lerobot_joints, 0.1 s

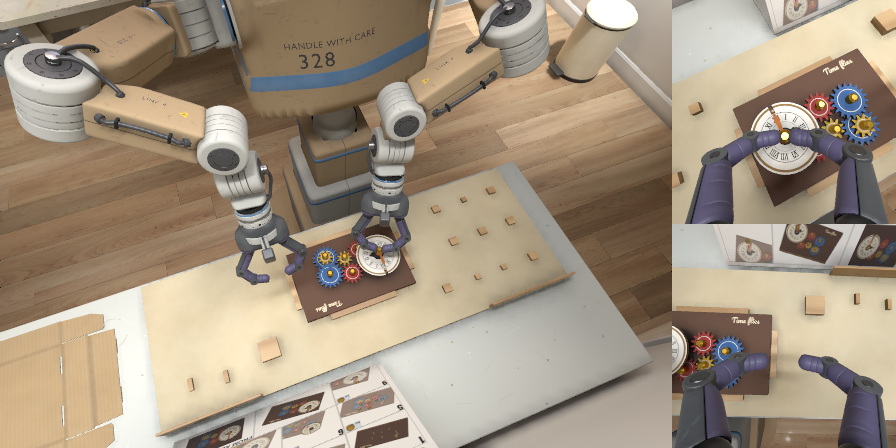R joints 119 37 -125 122 -60 -16 -100, 441 -268 946, 44 0 -90, 0 -100 0, 30, tips 0 -24 130, 0 23 130. L joints 102 -12 -115 89 -55 -20 -105, 441 -53 899, 48 -22 -85, -42 -91 0, 8, tips 0 13 130, 0 -11 131. Torso joints 498. Base. Camera 704 -230 1651, -42 13 -90, 34 94 -2
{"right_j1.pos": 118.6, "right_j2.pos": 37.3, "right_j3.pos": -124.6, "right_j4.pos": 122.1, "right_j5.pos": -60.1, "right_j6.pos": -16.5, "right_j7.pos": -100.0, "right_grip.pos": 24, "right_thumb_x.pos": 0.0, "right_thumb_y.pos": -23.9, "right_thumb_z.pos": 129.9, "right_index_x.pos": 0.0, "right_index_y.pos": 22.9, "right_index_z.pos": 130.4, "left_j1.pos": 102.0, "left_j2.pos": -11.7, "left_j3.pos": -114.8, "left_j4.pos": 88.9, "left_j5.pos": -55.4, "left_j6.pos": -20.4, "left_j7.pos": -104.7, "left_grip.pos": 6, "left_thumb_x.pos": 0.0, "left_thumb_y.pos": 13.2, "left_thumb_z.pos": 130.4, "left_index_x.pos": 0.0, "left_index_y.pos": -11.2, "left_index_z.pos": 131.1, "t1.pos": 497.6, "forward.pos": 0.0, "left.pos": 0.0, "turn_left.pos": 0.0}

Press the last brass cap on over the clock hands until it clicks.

{"right_j1.pos": 118.7, "right_j2.pos": 37.3, "right_j3.pos": -124.6, "right_j4.pos": 122.4, "right_j5.pos": -60.2, "right_j6.pos": -16.6, "right_j7.pos": -99.8, "right_grip.pos": 24, "right_thumb_x.pos": 0.0, "right_thumb_y.pos": -23.9, "right_thumb_z.pos": 129.6, "right_index_x.pos": 0.0, "right_index_y.pos": 23.1, "right_index_z.pos": 130.2, "left_j1.pos": 102.2, "left_j2.pos": -11.7, "left_j3.pos": -114.5, "left_j4.pos": 89.3, "left_j5.pos": -55.7, "left_j6.pos": -20.5, "left_j7.pos": -104.3, "left_grip.pos": 0, "left_thumb_x.pos": 0.0, "left_thumb_y.pos": 4.2, "left_thumb_z.pos": 125.3, "left_index_x.pos": 0.0, "left_index_y.pos": 2.7, "left_index_z.pos": 122.9, "t1.pos": 497.8, "forward.pos": 0.0, "left.pos": 0.0, "turn_left.pos": 0.0}
